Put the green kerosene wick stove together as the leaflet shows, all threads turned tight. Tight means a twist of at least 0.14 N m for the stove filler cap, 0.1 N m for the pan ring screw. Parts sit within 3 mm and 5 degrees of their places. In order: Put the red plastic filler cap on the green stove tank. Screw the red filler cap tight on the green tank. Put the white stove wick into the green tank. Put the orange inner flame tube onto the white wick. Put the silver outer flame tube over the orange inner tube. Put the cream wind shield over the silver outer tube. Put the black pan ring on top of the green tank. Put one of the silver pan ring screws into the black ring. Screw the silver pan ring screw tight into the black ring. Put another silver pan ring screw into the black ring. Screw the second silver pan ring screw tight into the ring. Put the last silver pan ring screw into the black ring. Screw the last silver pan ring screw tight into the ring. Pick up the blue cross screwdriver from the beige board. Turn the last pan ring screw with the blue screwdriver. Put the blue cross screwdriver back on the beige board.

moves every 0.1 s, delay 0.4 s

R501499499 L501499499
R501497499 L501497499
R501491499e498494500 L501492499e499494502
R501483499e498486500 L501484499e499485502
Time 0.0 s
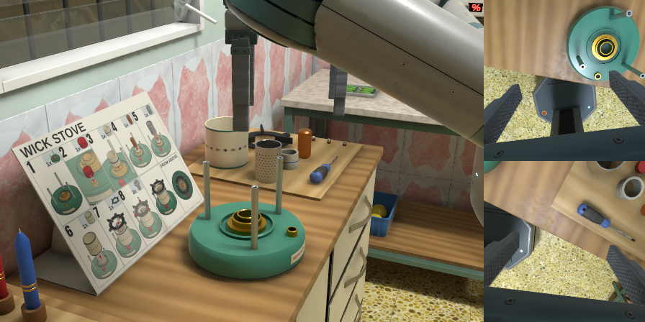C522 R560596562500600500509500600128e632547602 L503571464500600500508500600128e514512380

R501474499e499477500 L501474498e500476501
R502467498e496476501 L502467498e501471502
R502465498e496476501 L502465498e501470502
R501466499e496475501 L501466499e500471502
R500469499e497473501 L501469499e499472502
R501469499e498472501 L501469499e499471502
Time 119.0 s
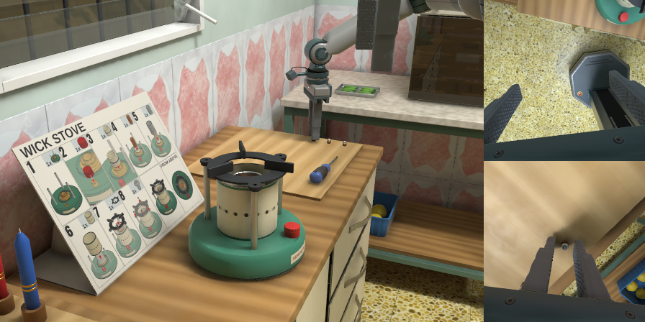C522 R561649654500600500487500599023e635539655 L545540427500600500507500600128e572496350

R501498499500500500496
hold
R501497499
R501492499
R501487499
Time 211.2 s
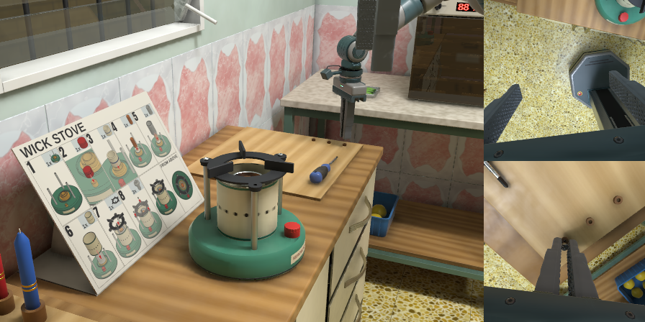C522 R584644642500600500473500596010e654530655 L545540427500600500507500600128e573495350

R500490499500499500500
R499481496500497500500
R492468482500489500500
R485461466500478500500
R476461448500466500500
R471466435500458500500
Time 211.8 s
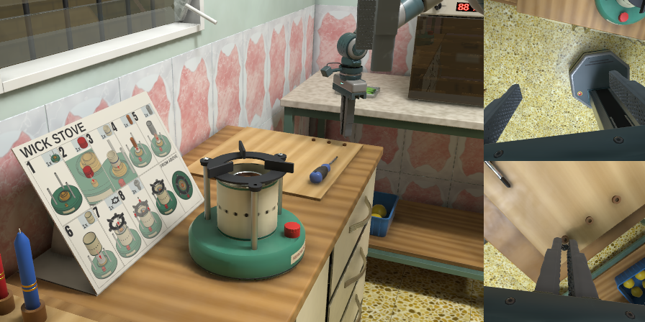C522 R584642642500600500472500596010e655529655 L545540427500600500507500600128e573495350

R467470428500453499500
R466472425500451500500
R466472424500450500500e438527496
R467473424500450500500e430524491
R467472423500449500500e424521487
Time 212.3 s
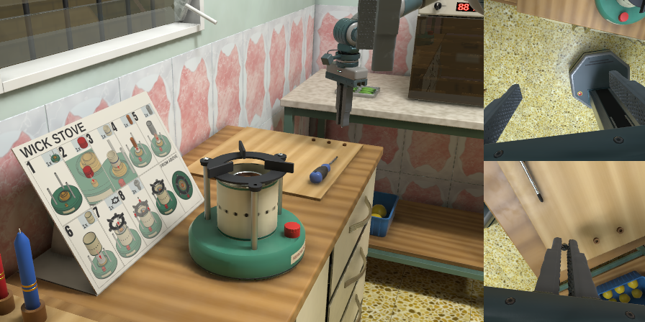C522 R575628624500600500436500577010e649532656 L545540427500600500507500600128e573495350

R467472423500449500500e419520481
R467472423500449500500
R468473423500450500500
R468473423500450500500
R469473423500450500500
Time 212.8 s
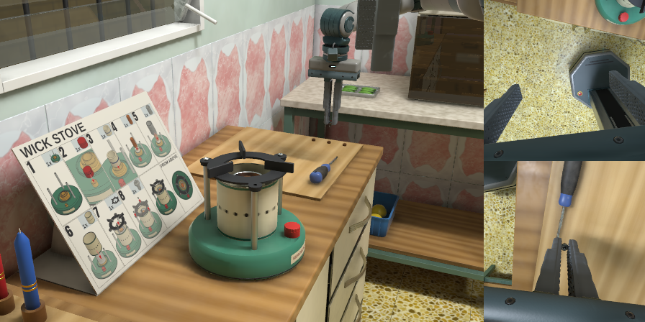C522 R562619599500600500404500527010e623542653 L545540427500600500507500600128e573495350

R469472422500450500500
R470472422500450500500
R470473422500450500500e424494441
R471473422499450500500e429489436
R471473422499450500500
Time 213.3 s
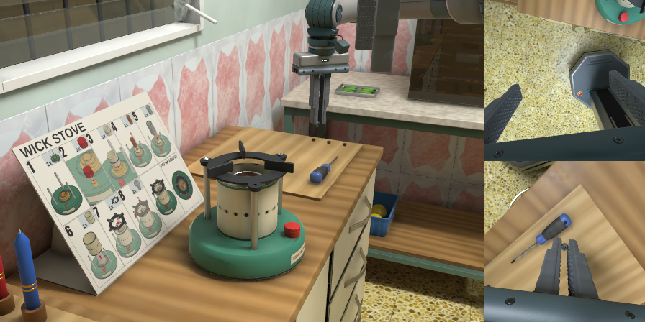C522 R549609570500600500408500461010e590546639 L545540427500600500507500600128e573495350

R471473422499450500500
R471473422499450501500
R471473422499450501500
R471472422499450501500e458471428
R471472423500450501500e462465426
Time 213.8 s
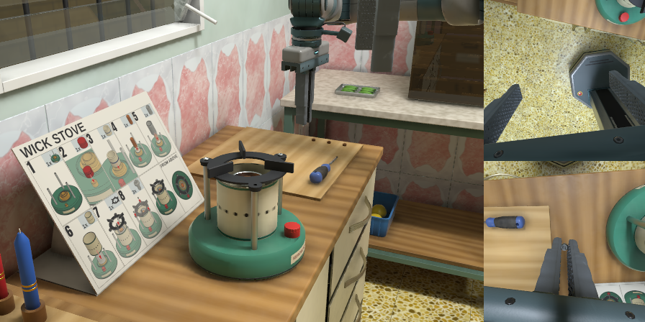C522 R536599540501600500452501412010e562543616 L545540427500600500507500600128e573495350

R470472423499450501500e468466423
R471473423499449501500e474473423
R470473423499449501500
R471476424499450501500
R474492431499455501500
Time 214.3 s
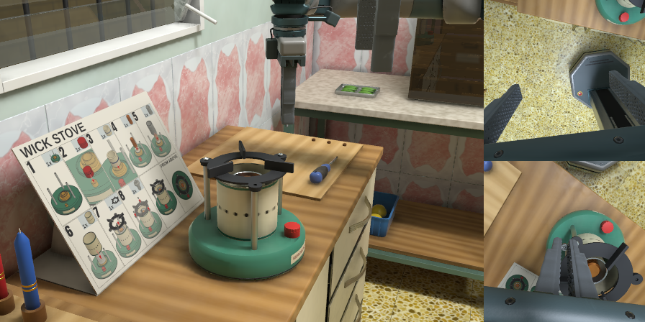C522 R524589510501600501517501401010e545533588 L544540427500600500507500600128e573495350

R478513442499462501500
R485540462499474501500
R492557480
R496557494
R499547500e501527500
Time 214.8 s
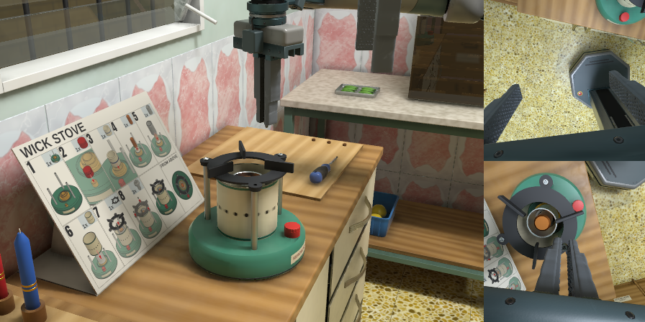C522 R511582479501600501576500435010e538527559 L545540426500600500507500600128e573495350

R501529502
hold
hold
hold
hold
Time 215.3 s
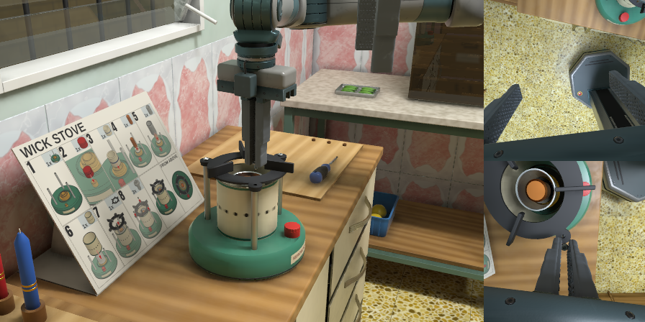C522 R509600474500600500584500445010e538538554 L544540427500600500507500600128e573495350

hold
hold
hold
R502499502
R502499503
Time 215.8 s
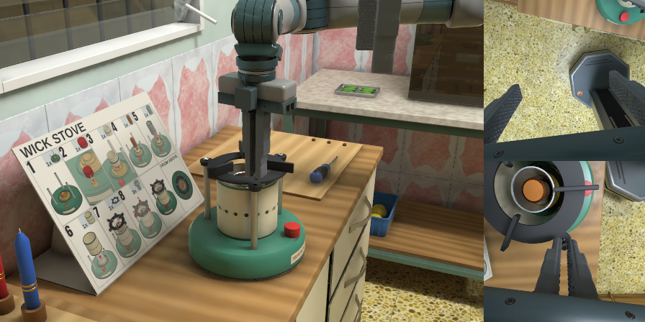C522 R509602474500600500584500445010e538539554 L545540427500600500507500600128e573495350

hold
hold
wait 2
R501500501500498500500
R501502501500496501500
R501504501500495501500
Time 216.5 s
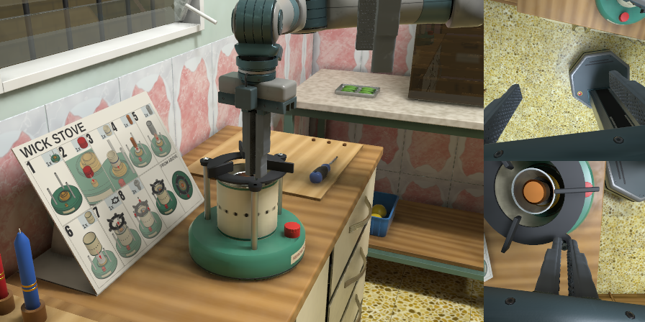C522 R509602475500600500584500445010e538539555 L545540427500600500507500600128e573495350

R501505501500495501500
R501503501500496500500
hold
hold
hold
hold
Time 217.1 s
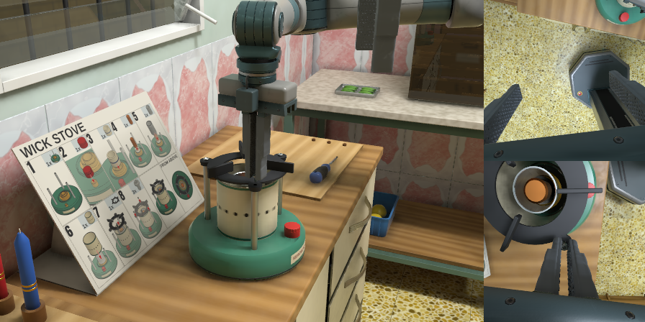C522 R509604475499600500586501450010e538539555 L545540427500600500507500600128e573495350

R502502501
R501504501
R501507501
R501507502
hold
hold
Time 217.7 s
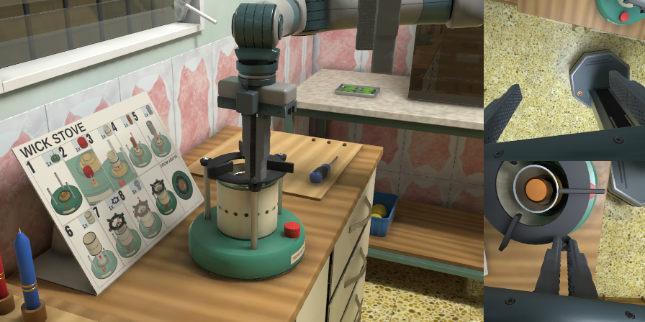C522 R509604475500600500587500451010e538540555 L545540427500600500507500600128e573495350

R502501501
hold
hold
R502501501500509500500
R502501501500521500500
R502501501499542500500
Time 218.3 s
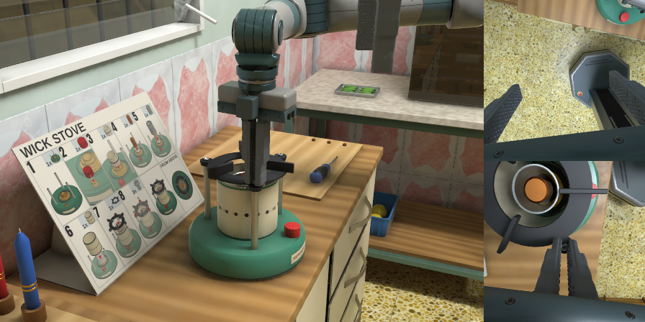C522 R509606475499600500587501451010e538541555 L545540427500600500507500600128e573495350

R502501501499560500500
R502501501499573500500e501508499
R502501501500579499500
R502501501500581499500
R502501501500582499500
R501501501500582500500e501508498
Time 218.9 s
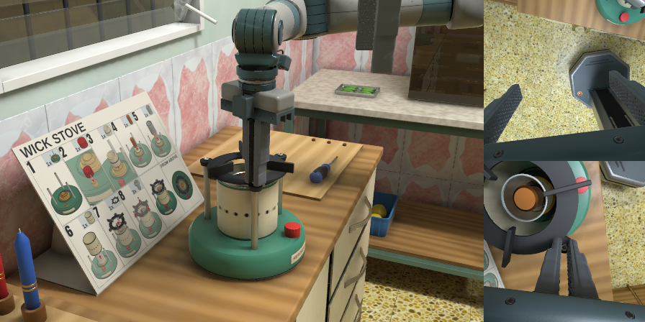C522 R509606475499600500550500413010e538543555 L545540427500600500507500600128e573495350

R501501501500582500500
R501501501500582500500
R501501501500582500500
R501501501500582500500
R501501501500582500500e501509495
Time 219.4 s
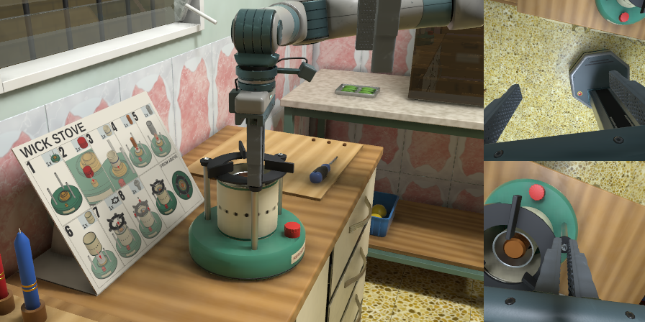C522 R509606474500600500458500409010e539545554 L545540427500600500507500600128e573495350

R501501501500582500500
R501501501500582500500
R501501502500582500500
R501501502500583500500
R501501502499583500500
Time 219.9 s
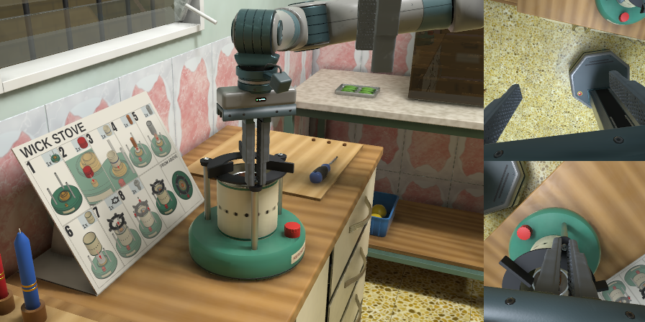C522 R509606474500600500400500494010e539549553 L545540427500600500507500600128e573495350

R502501502499583500500
R502501502499582500500e503515496
R502501502500582500500
R502501502500582499500
R502501502500582499500
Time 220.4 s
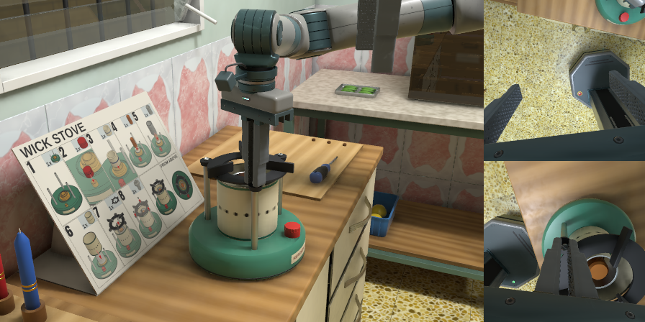C522 R509606474499600500457500590010e540554552 L545540427500600500507500600128e573495350

R502501502499582500500e504517493
R502501501500582500500
R502501501500583500500
R502501501500579500500
R502501501499559500500
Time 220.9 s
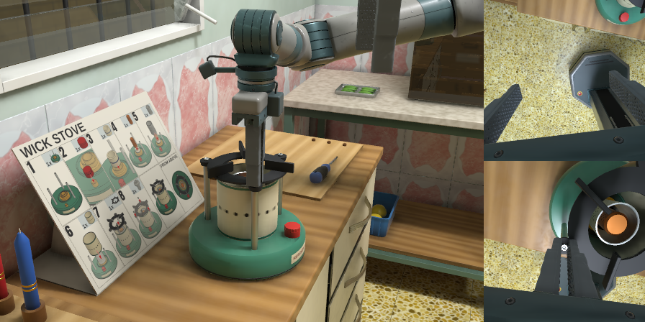C522 R509606475500600500559500581010e541560550 L545540427500600500507500600128e573495350

hold
hold
R502501501500506500500
hold
hold
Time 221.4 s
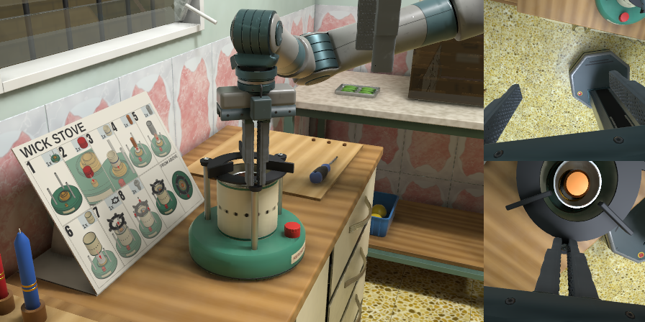C522 R509606475500600500600500507010e543566548 L545540427500600500507500600128e573495350

hold
R502501501500500500510
R502501501500500500509
hold
hold
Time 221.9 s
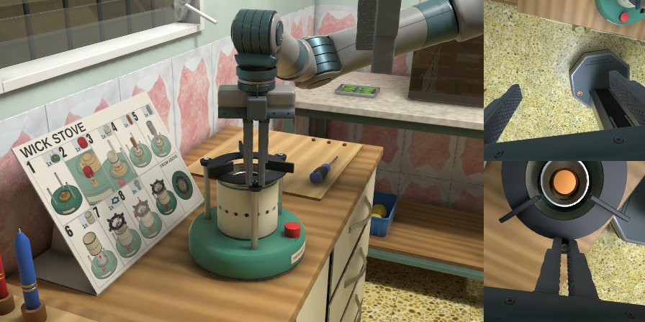C522 R509606475500600500600500499010e543567548 L545540427500600500507500600128e573495350

R501499501500496500500e497491502
R501498500500476500500e490467512
R501498501500453500500e486449518
R501498502500435500500
R501499503500426499500e492464511
R501499502500422499500
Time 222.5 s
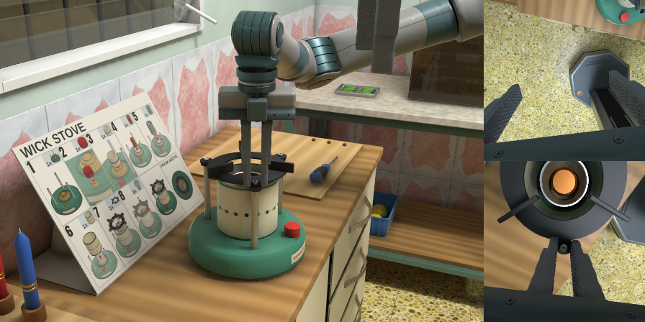C522 R509607475500600500600500501019e543565548 L545540427500600500507500600128e573495350

R501499501500421500500
R501499501500420500500
R501498501500420500500
R501499501500420499500e498487500
R501499501500420500500
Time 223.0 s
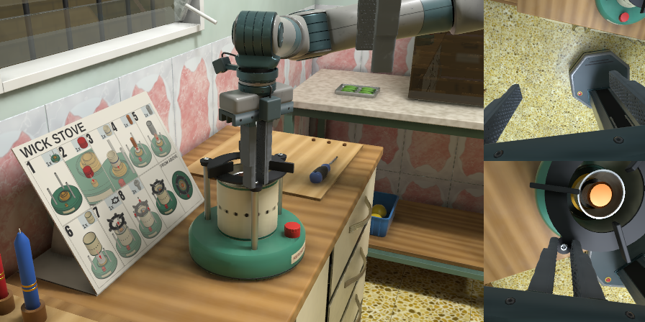C522 R509607475500600500565500576019e539551553 L545540427500600500507500600128e573495350

R501498501500420500500
R502499501500420500500
R502498501500420500500
R501499501500420500500
R501499501500420500500e499491499
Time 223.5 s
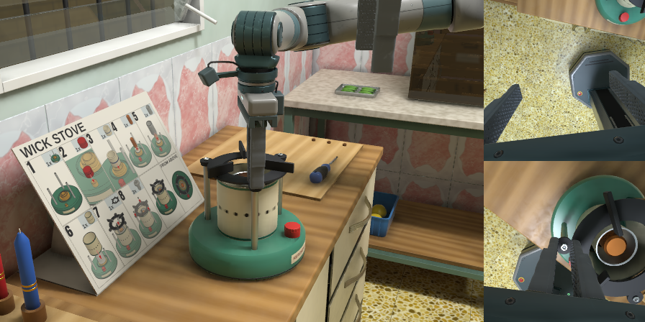C522 R509607475500600500456500590019e539546554 L545540427500600500507500600128e573495350

R501499501500420500500
R501498501500420500500
R501499501500420500500
R501499501500420500500
R501499501500420500500
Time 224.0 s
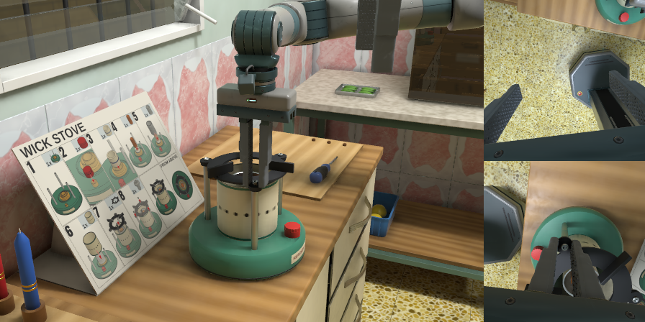C522 R509607475500600500401500516019e538543554 L545540427500600500507500600128e573495350

R501498501500420500500e499492498
R501498501500420500500
R501498501500420500500
R502499501499423500500
R502499501499443500500
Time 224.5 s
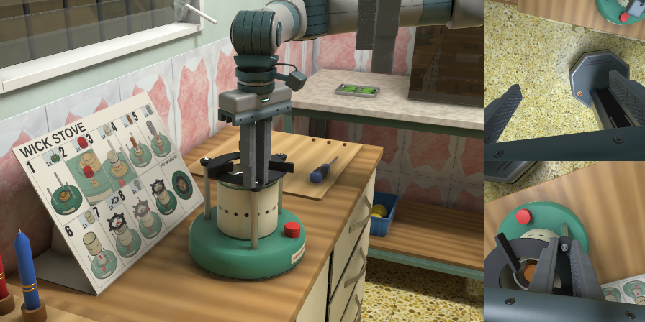C522 R509607475500600500438500422019e538541554 L545540427500600500507500600128e573495350

R502499501499466500493
hold
R501499501
R501499501500499500496
hold
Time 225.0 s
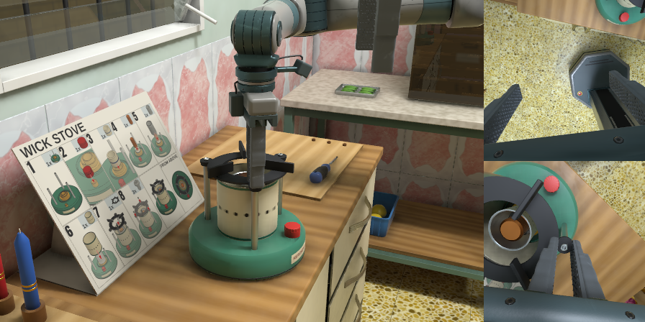C522 R509607475500600500528500404019e538540555 L545540427500600500507500600128e573495350

R501499501500500501496
R501499501500504501500
R501499501500524501500e500499499
R501499501500547500500
R501499501500565500500
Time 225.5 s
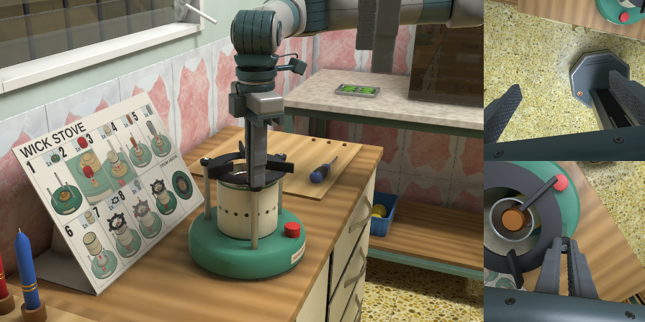C522 R509607475500600500535500406010e538540555 L545540427500600500507500600128e573495350

R501499501500575500500
R501499501500578500500e500504497
R501499501500580500500
R501499502500580500500
R501499502500580500500
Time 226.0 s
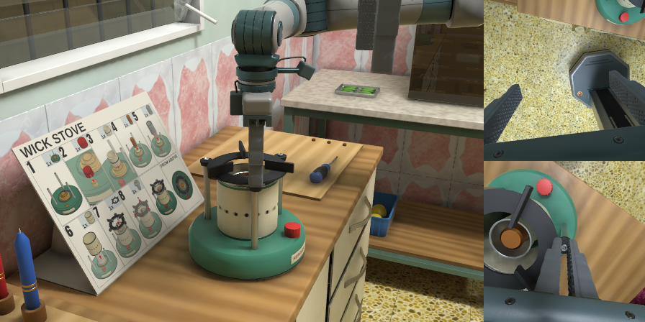C522 R509607474500600500470500405010e538541555 L545540427500600500507500600128e573495350

R501499502500580500500
R501499502500580500500e500506496
R501499502500580500500
R502499502500580500500
R502499502500580500500
